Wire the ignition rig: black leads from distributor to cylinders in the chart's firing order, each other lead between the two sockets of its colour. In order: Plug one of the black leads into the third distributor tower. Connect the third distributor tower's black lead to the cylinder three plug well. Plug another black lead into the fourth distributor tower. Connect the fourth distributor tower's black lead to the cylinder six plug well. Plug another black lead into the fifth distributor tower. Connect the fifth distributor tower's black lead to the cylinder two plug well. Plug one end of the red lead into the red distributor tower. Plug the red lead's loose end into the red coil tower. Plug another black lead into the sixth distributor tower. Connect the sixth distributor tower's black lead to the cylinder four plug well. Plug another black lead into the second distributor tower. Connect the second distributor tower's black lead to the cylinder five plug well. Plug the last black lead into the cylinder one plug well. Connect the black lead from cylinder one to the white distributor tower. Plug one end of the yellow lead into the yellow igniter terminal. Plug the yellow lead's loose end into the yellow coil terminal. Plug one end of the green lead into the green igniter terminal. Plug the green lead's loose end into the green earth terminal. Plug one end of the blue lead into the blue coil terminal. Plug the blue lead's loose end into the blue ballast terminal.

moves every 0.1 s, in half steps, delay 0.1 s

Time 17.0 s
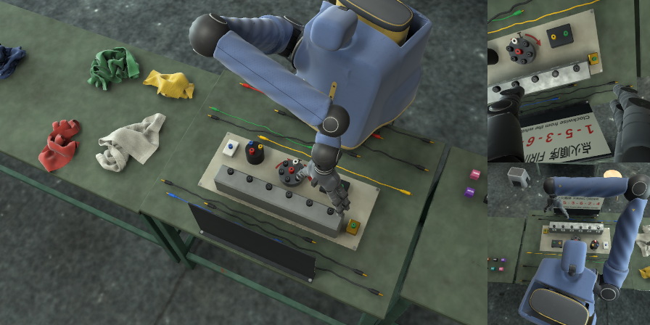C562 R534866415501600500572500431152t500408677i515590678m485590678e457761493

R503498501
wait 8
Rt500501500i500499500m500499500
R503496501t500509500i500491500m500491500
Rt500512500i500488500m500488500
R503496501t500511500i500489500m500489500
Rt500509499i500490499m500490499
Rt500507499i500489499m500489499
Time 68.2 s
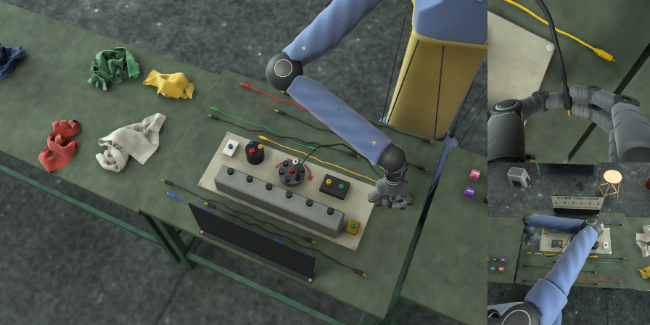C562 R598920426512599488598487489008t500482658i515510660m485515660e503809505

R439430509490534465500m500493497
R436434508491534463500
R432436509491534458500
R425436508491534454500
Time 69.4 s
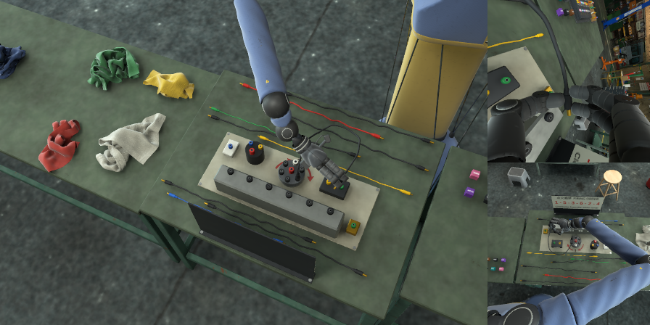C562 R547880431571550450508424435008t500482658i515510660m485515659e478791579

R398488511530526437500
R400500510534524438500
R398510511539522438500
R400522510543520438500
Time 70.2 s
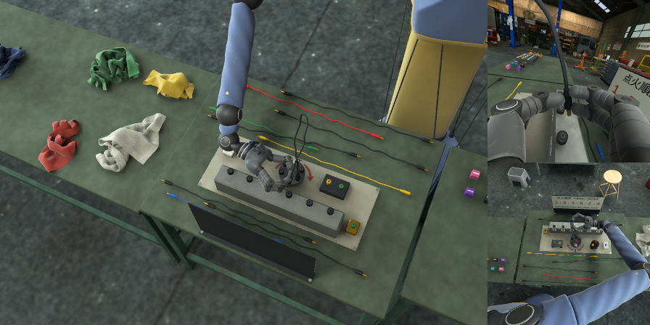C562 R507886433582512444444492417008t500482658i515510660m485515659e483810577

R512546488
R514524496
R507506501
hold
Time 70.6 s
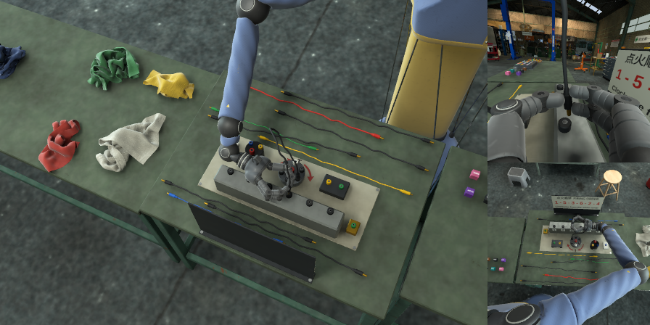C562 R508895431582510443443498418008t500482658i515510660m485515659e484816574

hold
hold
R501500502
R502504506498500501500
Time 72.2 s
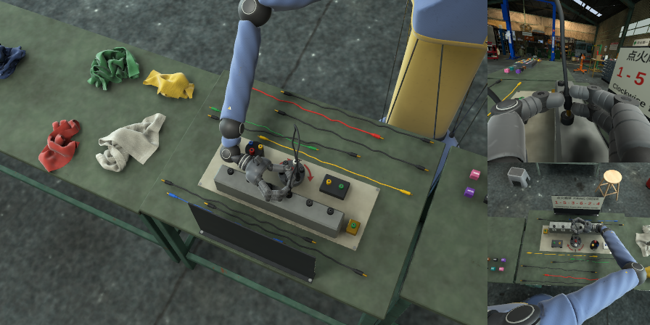C562 R508899432581508443443496418007t500482658i515510660m485515659e486819574

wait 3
R503498501
R503500501
R503502503
R503504503
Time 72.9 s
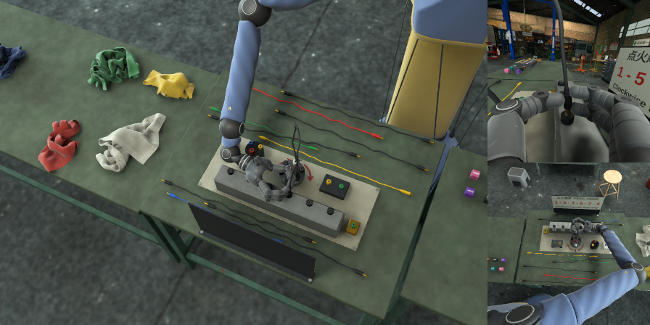C562 R508899432582508443443496418008t500482658i515510660m485515659e486819574

R503508501
R501512502
R503496501
R503496501
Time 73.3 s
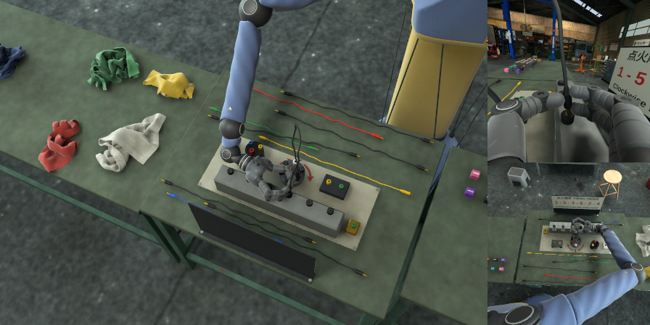C562 R508899432581508443443496418007t500482659i515510660m485515659e486819573

hold
hold
hold
hold
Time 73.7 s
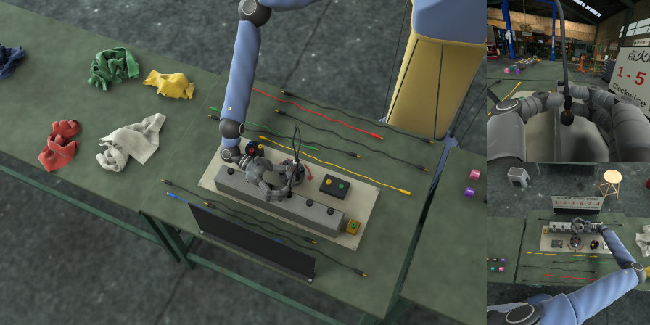C562 R508899432581508443443496418007t500482659i515510660m485514659e486819574

R502498506
R502496506
R503496503
hold
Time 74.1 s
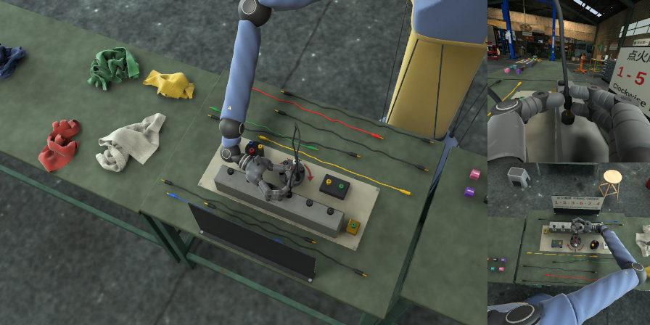C562 R508899433581508443443496418007t500482659i515510660m485515660e486819574

R506496499
hold
R503498501
R500498504
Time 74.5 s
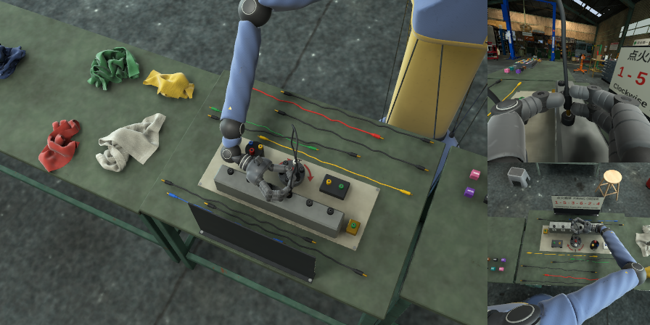C562 R509899432581508443443496418007t500482659i515510660m485514659e486819574

hold
R500496504
R498498505
hold
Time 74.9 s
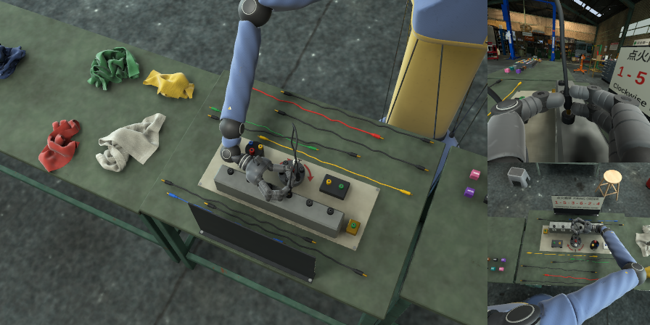C562 R508900433582508443443496418007t500482659i515510660m485514660e486819574

R502500504
R503500501
R504502500
R504502500
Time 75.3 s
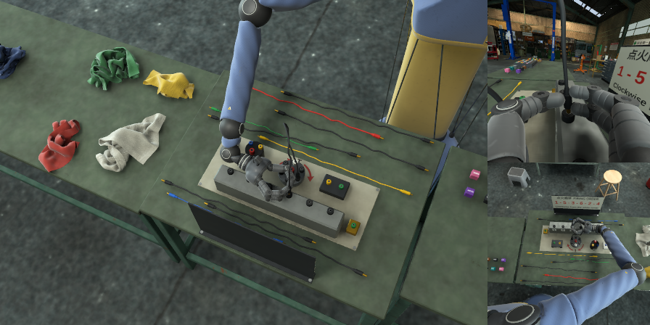C562 R508900433582508443443496418007t500483659i515510660m485514659e486820574

R503504503
R503506503
hold
hold
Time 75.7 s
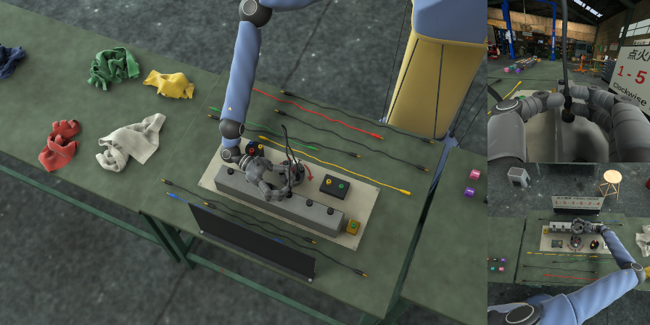C562 R508900433581508443443495418007t500482659i515510660m485514660e486820573

hold
hold
hold
hold
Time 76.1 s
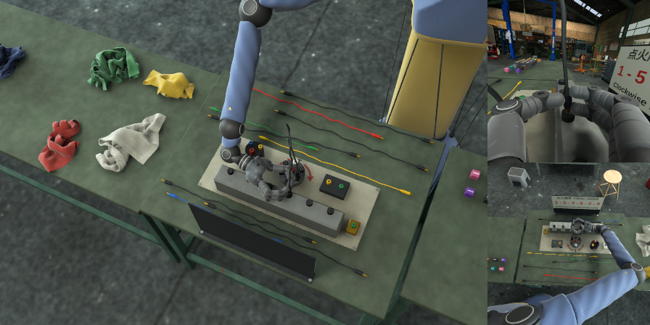C562 R508900433581508443443495418007t500482659i515510660m485514659e486820573

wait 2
R503508503t500513492i500489494m500491495
R503512503t500514491i500488493m500490494
R505514502t500515491i500487493m500489494
R505516502
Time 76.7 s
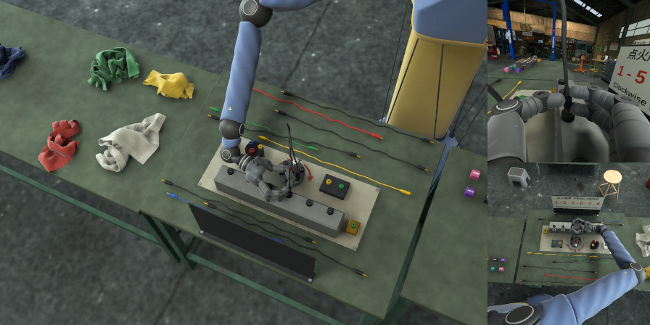C562 R508900433581508443443495418007t500483658i515510659m485514659e486820573

R503516503
hold
hold
hold
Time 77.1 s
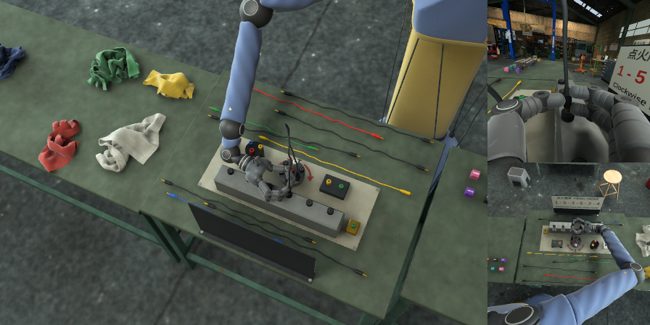C562 R508901433581508443443495418006t500483658i515510659m485514659e486820573

hold
R506508504t500509495i500492496m500493497
R506500504t500502499i500498499m500499499
R505496502501500502500t500499500i500501500m500501500
R505494502502500504500t500497500i500502500m500503500
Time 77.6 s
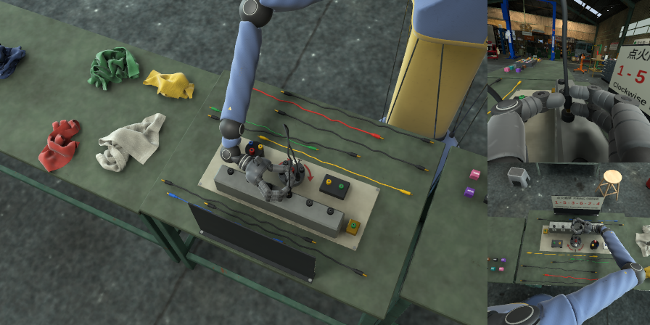C562 R508900433581508442443496418008t500482658i515511660m485514659e486819573

R507490501503500503500i500502500
R510486502503500503500t500501500i500499500m500500499
R507486501502500506500m500498500
R507488501502500506500t500503500i500501500
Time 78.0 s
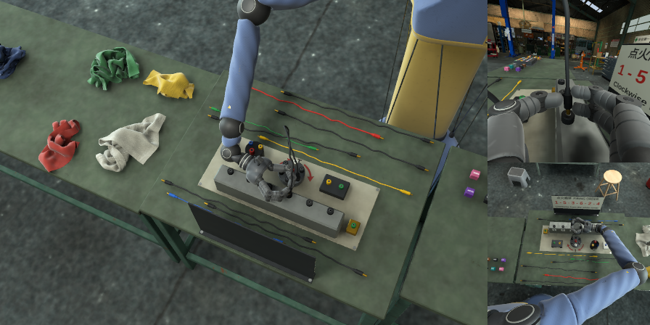C562 R509899432581512443443496418011t500481658i515512660m485516659e484816575

Ri500503500
hold
R500496500
Rt500505500i500495500m500496501
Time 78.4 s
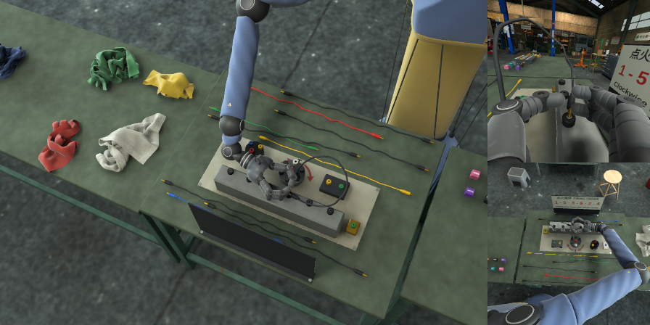C562 R509898432581514443443496418009t500483658i515514660m485514659e484815575

Ri500495500
Rt500505500i500495500m500495500
Rt500504500i500496500m500495500
Rt500504500i500497500m500496500
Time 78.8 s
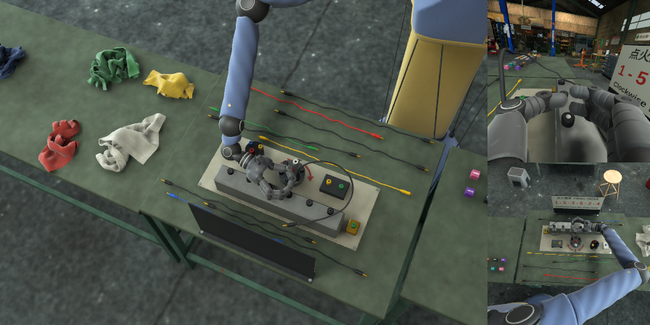C562 R509898432581514443443496418000t500488658i515509660m485510660e484815575

Rt500499500i500499500m500499500
Rt500504498i500496498m500496498
Rt500510494i500491495m500491495
Rt500517489i500486492m500486492
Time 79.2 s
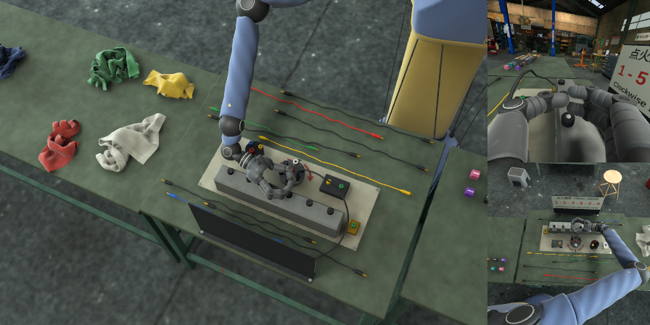C562 R509898432581514443443496418000t500491658i515506659m485506659e484815575

Rt500516489i500486492m500487492
Rt500507496i500494497m500494497
Rt500502499i500499499m500499499
Rt500499500i500501500m500501500
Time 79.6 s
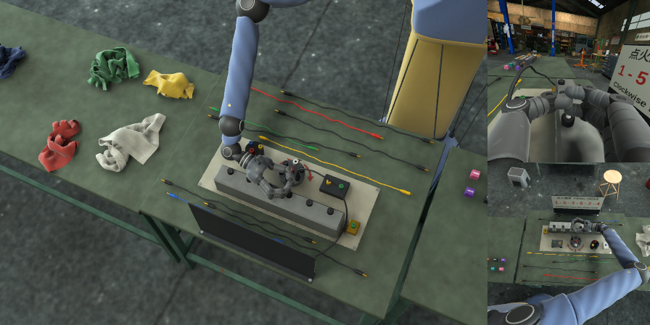C562 R509898432581514443443496418000t500495656i515503658m485503658e484815575

Rt500498501i500502501m500502501
Rt500497501i500503501m500502501
Rt500498501i500502501
hold
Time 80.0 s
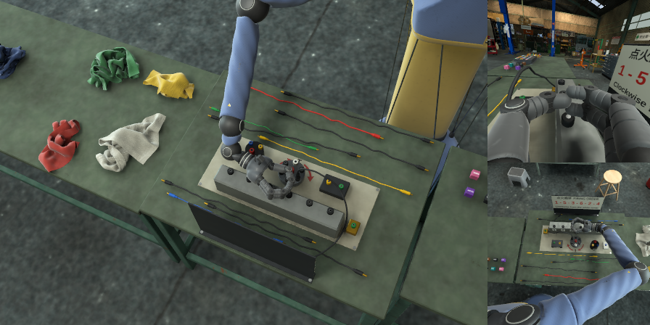C562 R509898432581514443443496418000t500492657i515506659m485506659e484815575

hold
Rt500504498i500497498m500497498
R502492504t500507496i500494497m500494497
R496470506t500501498i500500498m500500498
R491446510501500502500t500489501i500512501m500512501
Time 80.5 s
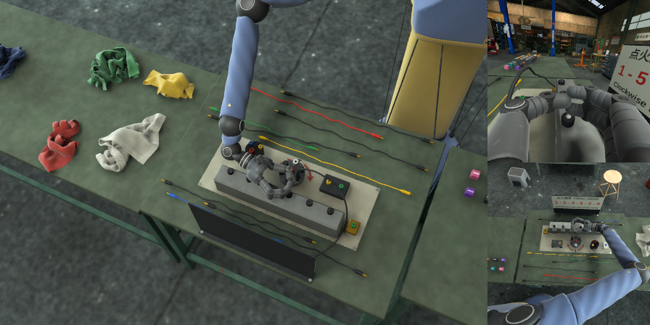C562 R509897432581514443443496418000t500493656i515505659m485505659e484813576

R490418513501498506500t500481504i500519502m500519502
R491398510504498514500t500482503i500518502m500518502
R498384501504498524500i500511501
R507384491501496534500t500496499i500504500m500504500e486432519
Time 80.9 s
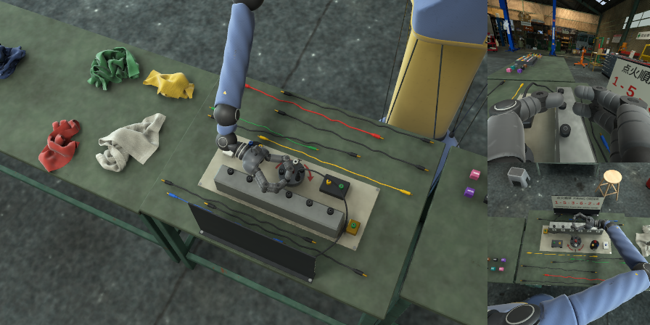C562 R506879434580521443443493418024t500476659i515522660m485522660e479797583

R514424472494490548500e496476491
R522478456486482558500e499512452
R526520439480474561500e507534423
R529546431480470561500
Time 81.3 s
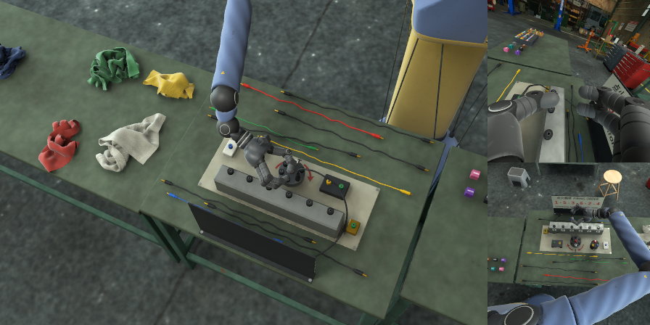C562 R509868426572545447458467415028t500474658i515524660m485524660e479796576

R531558430485470561500
R532560432490470559500
R535560433496470558500
R533562434503472558500
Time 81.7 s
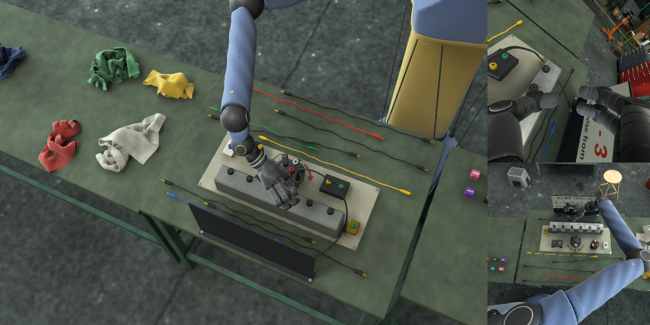C562 R515882411558569456498448415028t500474658i515524660m485524660e482801554

R532564432506472556500
R532566432510474554500
R531566435514474553500e550500357
R531566435517474551500
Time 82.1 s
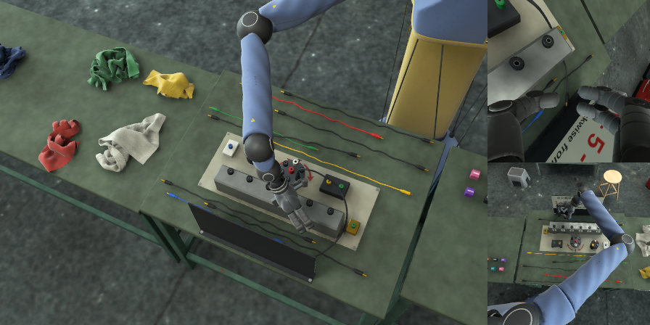C562 R520898396534589471536459416028t500474658i515524660m485524660e491803525

R529566440518476547500e573498354
R530572444518478542500e582488355
R522574456515482535500e580498377
R516578467511486526500e575522410
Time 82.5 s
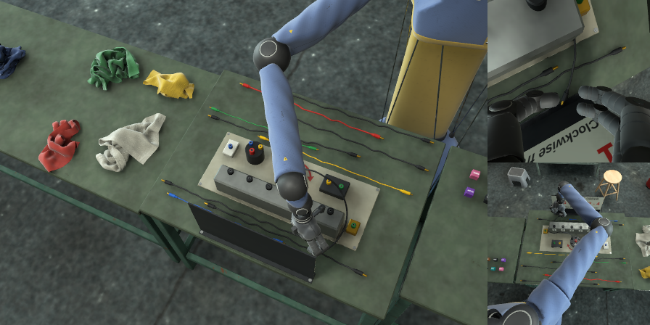C562 R525914383507599487561485422028t500474658i515524660m485524660e506801497

R511576485506494515500e557532441
R507564497503500507500
R503538503499500503500
R503514503
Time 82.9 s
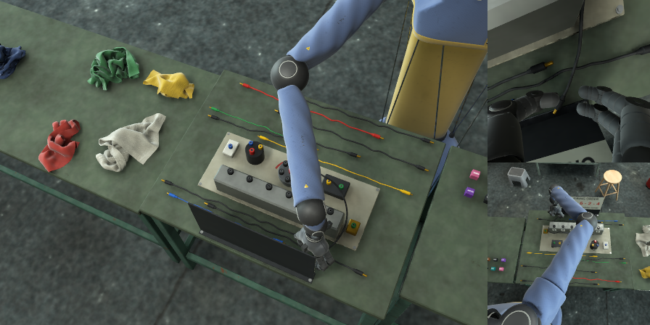C562 R526928380499600492566495425028t500474658i515524660m485524660e514806489

hold
hold
hold
R503500501
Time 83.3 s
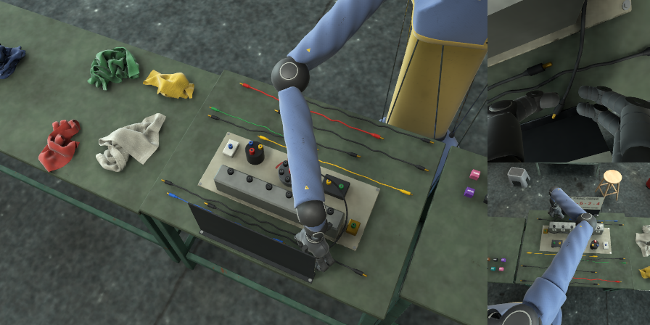C562 R527929380498600491566495425028t500474658i515524660m485524660e514807489

R503504501
R503508503
R503508503
R503508503
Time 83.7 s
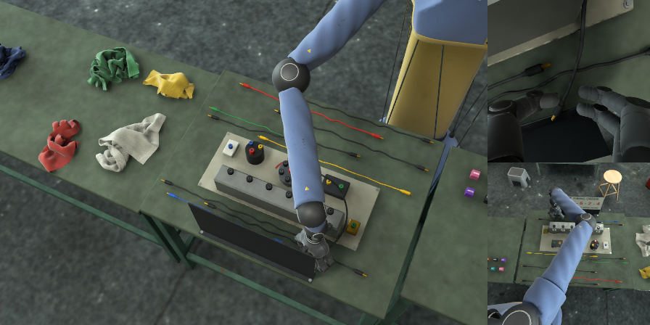C562 R527931380499600491566495425028t500474658i515524660m485524660e515808489

R503508501
R503506501
R503506501
R501506502
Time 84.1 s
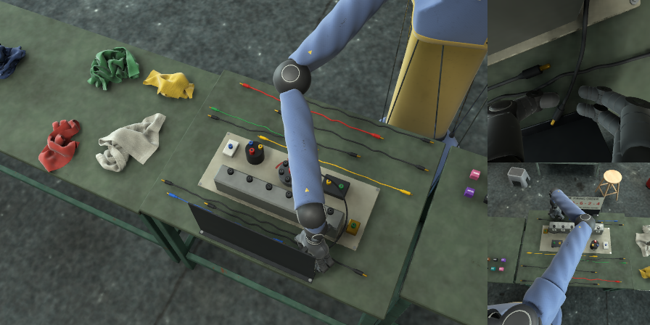C562 R527934380499600491566494425028t500474658i515524660m485524660e515809489

R501506502
R503504501
R503504503
R502504504
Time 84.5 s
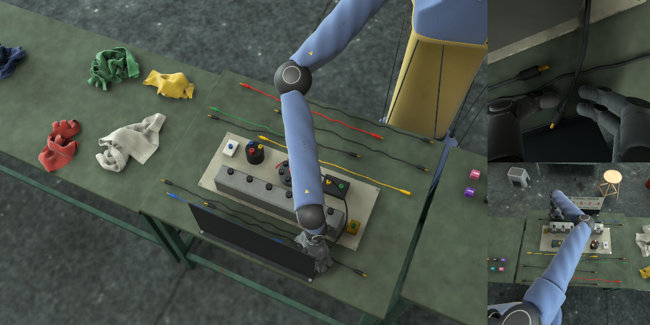C562 R527936380499600491566494425028t500474658i515524660m485524660e516810489

R502504504
R503496501t500500501
hold
hold
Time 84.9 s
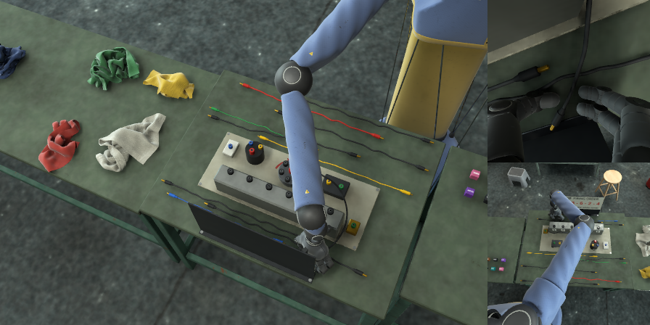C562 R527936380498600491566495425028t500474658i515524660m485524660e516810488

hold
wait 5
Rt500505500i500495500m500495500
hold
Ri500495500m500495500
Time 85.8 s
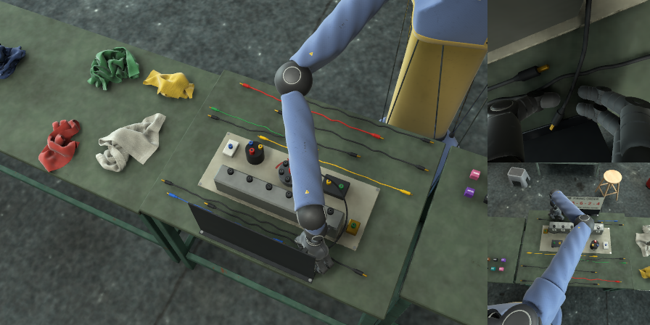C562 R527936380498600491566495425021t500477658i515521660m485521660e516810488

Rt500503500i500495500m500495500
Ri500495500m500495500
Rt500503500i500495500m500495500
Rt500503500i500495500m500495500
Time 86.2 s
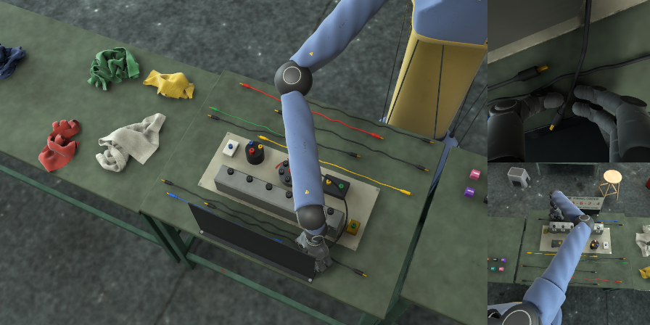C562 R527936380498600491566494425013t500480658i515516660m485516660e516810488

Rt500504500i500495500m500495500
Rt500504500i500495500m500495500
Rt500504500i500495500m500495500
Rt500504500i500495500m500495500
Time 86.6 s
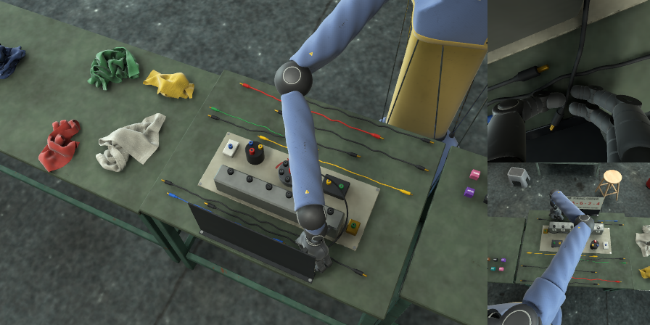C562 R527936380499600491566494425005t500484659i515512661m485510660e516810488

Rt500505500i500494500m500495500
Rt500505500m500495500
Rt500501499i500498499m500498500
Rt500505497i500495498m500496498
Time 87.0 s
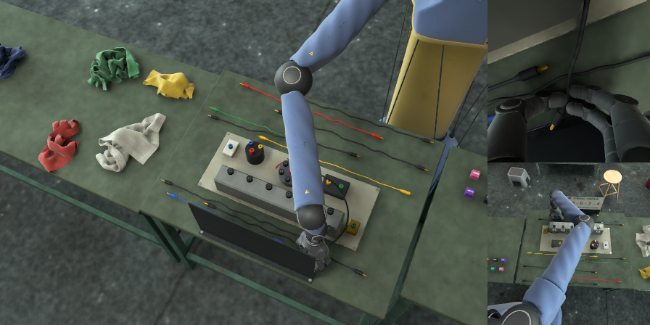C562 R527936380499600491566494425000t500486660i515510661m485506661e516810488

Rt500509495i500492496m500494496
Rt500511493i500490495m500492495
hold
Rt500510494
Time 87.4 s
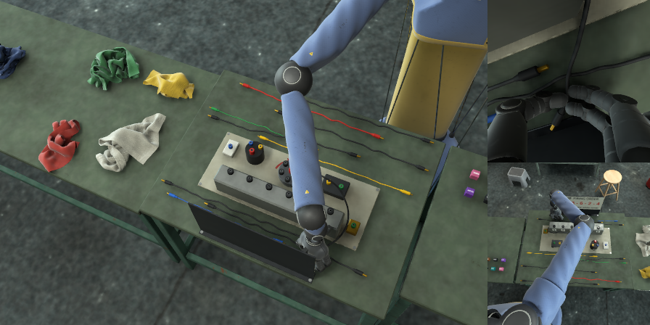C562 R527936380499600491566494425000t500487659i515508660m485505660e516810488

hold
hold
R510498498501494502500
R521498493501488502500
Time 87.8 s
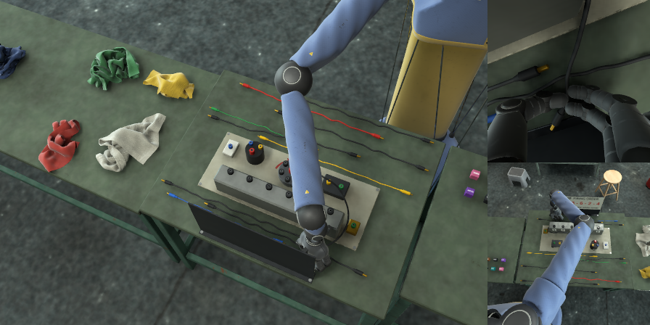C562 R527936380498600492567495426000t500487659i515507660m485505660e517810488

R529498488501484502500
R534498483499480503500
R541498478499476503500
R543498479501472502500
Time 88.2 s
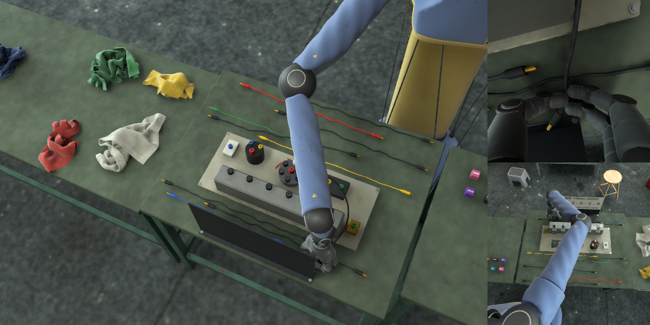C562 R534936376498600491577496437000t500487659i515507660m485505660e520810484

R545498479501470502500
R543498479499468503500
R542498482500468504500
R542498482502468504500
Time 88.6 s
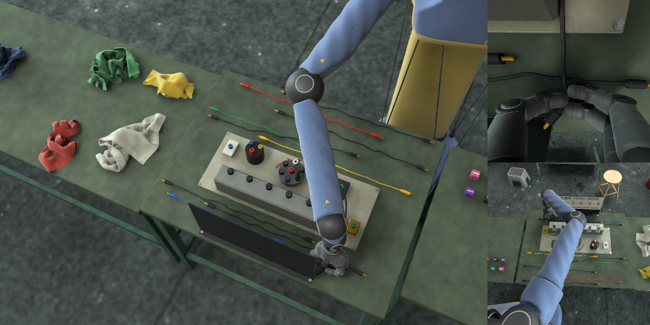C562 R543936371498600491590498457000t500487659i515507660m485505659e526809478

R537498484501472502500
R531498487499476503500
R522498491499482503500
R519498494500488500500
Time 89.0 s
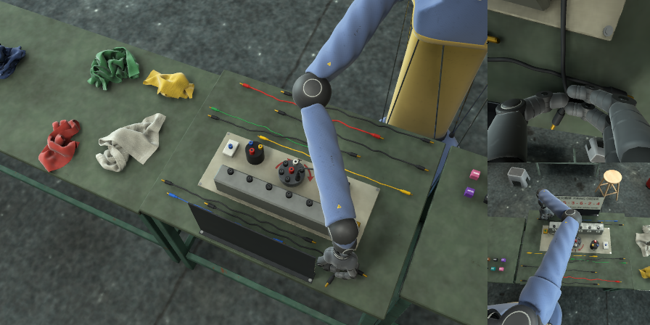C562 R549936368498600491597500474000t500487659i515507660m485505660e530808474

R512498497500492500500
hold
hold
hold
R503490501
